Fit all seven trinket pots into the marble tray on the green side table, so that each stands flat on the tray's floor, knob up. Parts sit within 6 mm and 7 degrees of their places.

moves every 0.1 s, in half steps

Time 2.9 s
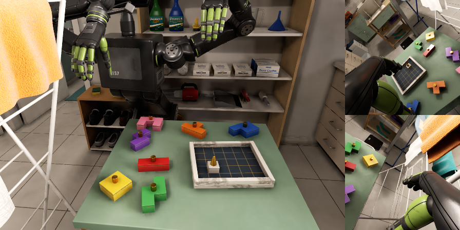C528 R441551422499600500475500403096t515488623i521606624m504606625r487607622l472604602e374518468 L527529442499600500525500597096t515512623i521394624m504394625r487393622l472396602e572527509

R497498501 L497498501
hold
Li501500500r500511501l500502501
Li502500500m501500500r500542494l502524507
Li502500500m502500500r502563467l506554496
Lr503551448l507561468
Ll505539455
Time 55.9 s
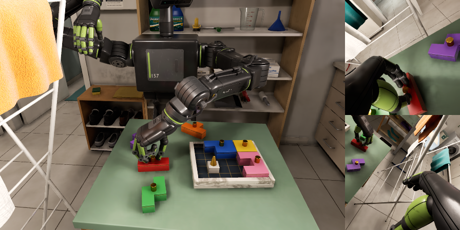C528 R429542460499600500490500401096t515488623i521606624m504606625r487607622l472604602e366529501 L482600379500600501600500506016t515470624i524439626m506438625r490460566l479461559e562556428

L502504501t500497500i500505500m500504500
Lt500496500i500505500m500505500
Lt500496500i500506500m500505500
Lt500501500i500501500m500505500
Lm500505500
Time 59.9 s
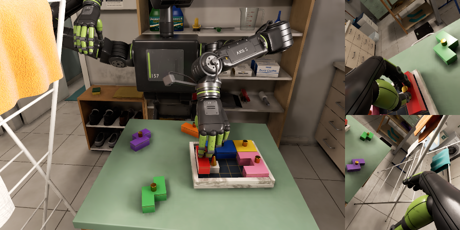C528 R429542461499600500490500401096t515488623i521606624m504606625r487607622l472604602e366529501 L518591372500600500494500600007t515467625i524445626m506446625r490459559l479460553e580532440

L502504501
L502506501
L501508503
L501508503
L502506501
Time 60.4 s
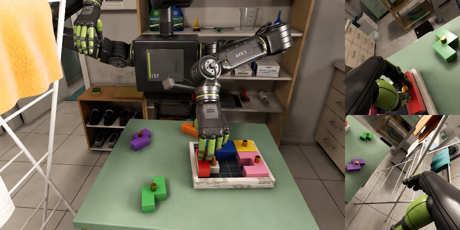C528 R429542461499600500490500401096t515488623i521606624m504606625r487607622l472604602e366529501 L518593372501600500493500600007t515467625i524445626m506446625r490459559l479460553e580532439

L502506501
L501506503
L501506503
L502506501
L500506500
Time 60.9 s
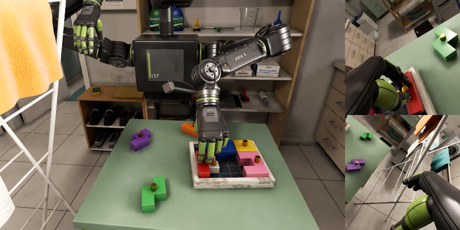C528 R429542461499600500490500401096t515488623i521606624m504606625r487607622l472604602e366529501 L518596372501600500493500600007t515467625i524445626m506446625r490459559l479460553e580534439

L500506500
L500504500
L500500500
hold
hold
L502500501499502502500t501497499i499502499
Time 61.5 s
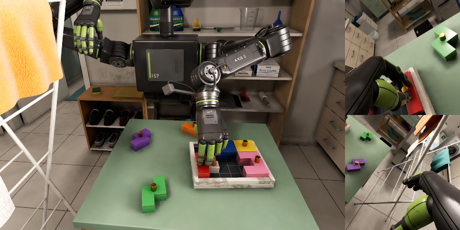C528 R429542461499600500490500401096t515488623i521606624m504606625r487607622l472604602e366529501 L517597372501600500493500600007t515467625i524445626m506446625r490459559l479460553e579534438

L502500501499504502500t501500500i500500501m500501500
Lt500502500i500498500m500498500
Lt500504500i500496500m500495500
Lt500506500i501490500m500490500r500500502l500500502
Li500490499r500501504l500501504
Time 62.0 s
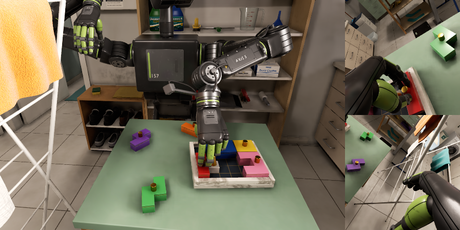C528 R429542461499600500490500401096t515488623i521606624m504606625r487607622l472604602e366529501 L517597372501600500495500600015t515471625i524441625m506441625r490459560l479460554e580535438

Li499491499r500501505
L501498503r500501504l500501504
L501490503i500501500r500500502l500500502
L499478502t500497500i500502501r500500502l501500502
L495462497e491480503
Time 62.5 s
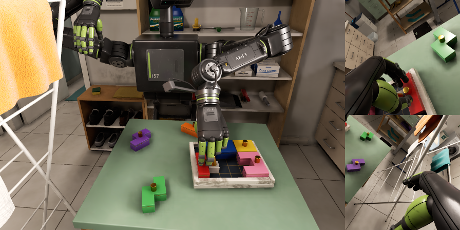C528 R429542460499600500490500401096t515488623i521606624m504606625r487607622l472604602e366529501 L517594372501600500495500600023t515473625i524434625m506436625r490460565l479461559e580534439

L487452491i500502500e480474501
L468460480t500500499i500501500m500499500
L447476468t500503500i500498500m500496500
L430492457t500505500i500495500m500495500
L420502450500498500500
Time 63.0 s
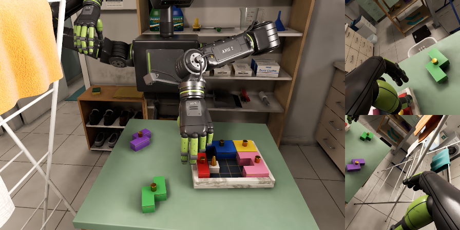C528 R429542461499600500490500401096t515488623i521606624m504606625r487607622l472604602e366529501 L506587365501600500495500600025t515473624i524433625m506433625r490460566l479461560e567531435

L419510449
L424514452
L435520460499500502500
L451524469
L472524481e455518496
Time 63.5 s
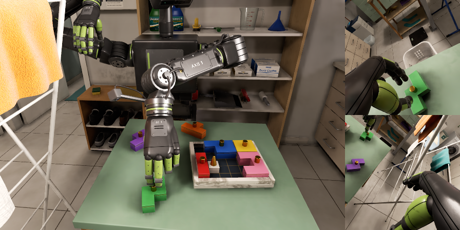C528 R428542461499600500489500401096t515488623i521606624m504606625r487607622l472604602e366529501 L485593352500600501495499600030t515476624i524431625m506431625r490460566l479461560e543540429

L488520492
hold
hold
hold
L502498501
Lt500497500i500504500m500503500
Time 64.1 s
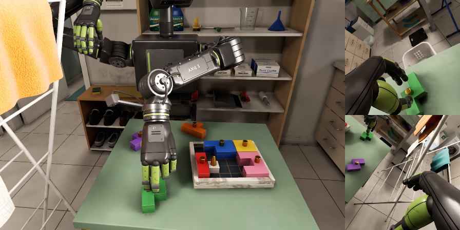C528 R429542461499600500490500401096t515488623i521606624m504606625r487607622l472604602e366529501 L484595352500600500494500600030t515476624i524431625m506431625r490460566l479461560e541541428

L503502502t500495499i500502499m500502499r500500499l500500499
L503508502t500495500i500504500m500504500r499500500l499500500
L504514501t500496500i500504500m500504500r500500501l500500501
L504518501i500503501r500500501l500500501
L504516501t500497500i500504500m500504500l501500500
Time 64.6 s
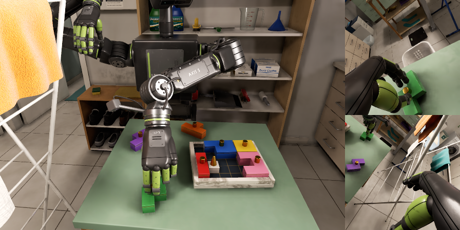C528 R429542461499600500490500401096t515488623i521606624m504606625r487607622l472604602e366529501 L485599351500600500495500600018t515470624i524436625m506436625r490460567l479461560e541542428

L504512501t500496500i500505500m500504500
Lt500499500i500505500m500504500
Lt500502500i500505500m500505500
Li500505500m500505500
Li500505500m500505500
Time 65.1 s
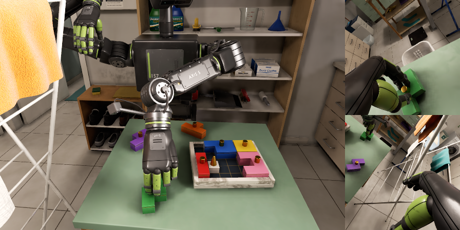C528 R429542461499600500490500401096t515488623i521606624m504606625r487607622l472604602e366529501 L485600351500600500495500600011t515470624i524444626m506444625r490460567l479461560e541543428

Li500506500m500505500
Li500505500m500505500
Lt500496499i499502499m500500499r500500499
L501498503t501491498i499502498m500501498r500500497l500500498
Lt501490498l500500497
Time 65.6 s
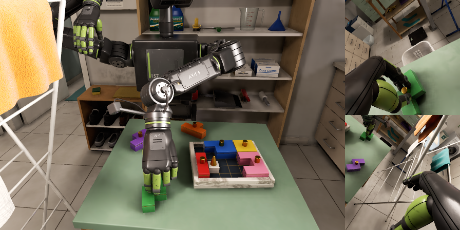C528 R429542461499600500490500401096t515488623i521606624m504606625r487607622l472604602e366529501 L485600351500600500495500600008t515469624i524446625m506446625r490460565l479461559e541543428

Lt501493499i499503499m500503499r500500497
L502494501t500496499m500503499r500500497l501500497
L502484501r500500497
L503470502l500499498
L507448505500502500500t500494499r500499498
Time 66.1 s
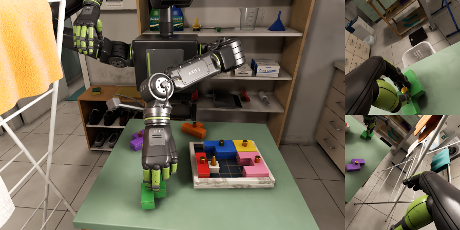C528 R429542460499600500490500401096t515488623i521606624m504606625r487607622l472604602e366529501 L485596351500600500495500600008t515469624i524446626m507446625r490460561l479460555e541542428

L514432507500510500500l500499499
L529432515499526502500t501493498l500499499
L546444522499540502500i499504498r500499498l500499498e579470513
L560462526499550502500t501493498
L565478530500556500500m499503499
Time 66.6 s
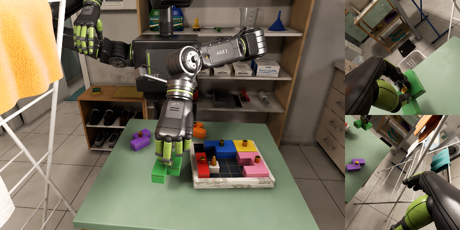C528 R429542461499600500490500401096t515488623i521606624m504606625r487607622l472604602e366529501 L494583355500600500522500597007t515468624i524446625m507446625r490458558l478459553e558535431

L565490532500558500500
L565496532500558500500
L567498534498560499500
L566498531497560501500
L566498531499558502500e551528518
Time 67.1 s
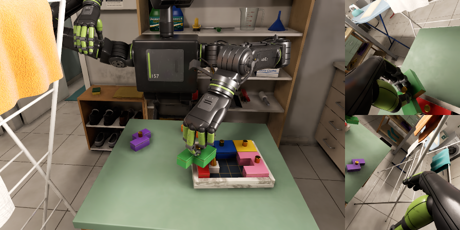C528 R429542461499600500490500401096t515488623i521606624m504606625r487607622l472604602e366529501 L511582364501600499570500571007t515468624i524446625m506446625r490458558l478459553e580543436

L566498531500558500500
L565498532498560499500
L565500532498560499500
L563502531501560498500
L561504532501556498500
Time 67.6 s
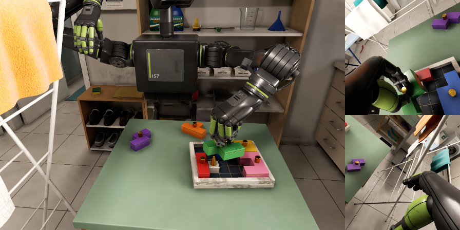C528 R429542461499600500490500401096t515488623i521606624m504606625r487607622l472604602e366529501 L531582372500600499598500518007t515468624i524446625m506446625r490458558l478459553e588550439

L551512528498546499500
L541520521498534499500e508508503
L525524513501520498500
L508524506
L501516503
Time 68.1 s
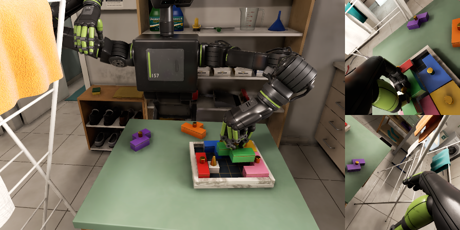C528 R429542460499600500490500401096t515488623i521606624m504606625r487607622l472604602e366529501 L538588376500600499600500496007t515468624i524446625m506446625r490458558l478459553e590553440

hold
hold
L499498502
L501500503497504498500
L501502503495508497500
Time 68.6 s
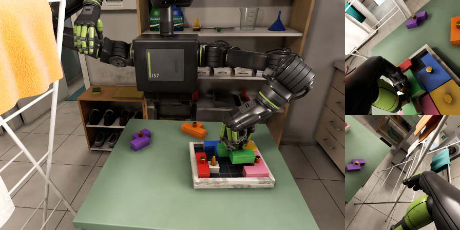C528 R429542461499600500490500401096t515488623i521606624m504606625r487607622l472604602e366529501 L538589376502600498600498494007t515468624i524446625m506446625r490458558l478459553e590553440

L501504503495506497500
L501506503
L501508503
L501508503
L499506502
